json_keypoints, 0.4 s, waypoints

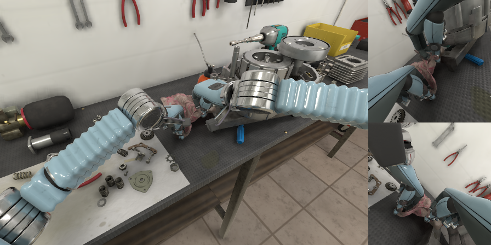R 539 -226 999, 12 -13 -98, 98 20 9, 0, tips 17 83 125, 18 95 128, 6 70 80, -10 65 58, -22 62 51. L 541 -158 923, -22 -12 -97, -85 51 12, 0, tips 17 -81 126, 18 -96 128, 6 -64 79, -15 -159 118, -21 -61 53. Head -19 41. Camera 126 -28 1357, 71 -24 -66, -32 -95 0
{"right": {"points": [525.0, -209.9, 1117.3, 529.5, -227.8, 998.3, 549.0, -223.8, 1000.1], "thumb": [17.3, 83.3, 125.0], "index": [18.0, 94.9, 127.9], "middle": [6.4, 70.4, 79.8], "ring": [-10.0, 64.9, 57.7], "little": [-21.8, 62.2, 51.2]}, "left": {"points": [567.1, -143.1, 1039.0, 532.7, -153.0, 924.0, 549.8, -163.1, 921.5], "thumb": [17.3, -81.3, 125.7], "index": [17.5, -96.1, 128.0], "middle": [5.8, -64.3, 79.2], "ring": [-15.2, -158.8, 118.4], "little": [-20.8, -61.0, 52.7]}, "head": [-0.325, 0.721]}

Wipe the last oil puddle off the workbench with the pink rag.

{"right": {"points": [523.3, -215.4, 1117.3, 527.6, -233.5, 998.3, 547.1, -229.5, 1000.1], "thumb": [18.0, 101.6, 116.6], "index": [22.7, 70.4, 117.7], "middle": [7.5, 69.4, 76.6], "ring": [-10.3, 65.3, 57.5], "little": [-21.1, 62.2, 51.0]}, "left": {"points": [566.9, -155.1, 1036.6, 530.8, -165.0, 922.1, 547.9, -175.1, 919.4], "thumb": [19.4, -102.3, 116.4], "index": [22.4, -73.0, 118.5], "middle": [6.2, -63.6, 73.4], "ring": [-7.8, -155.0, 123.2], "little": [-20.7, -60.9, 52.7]}, "head": [-0.322, 0.722]}
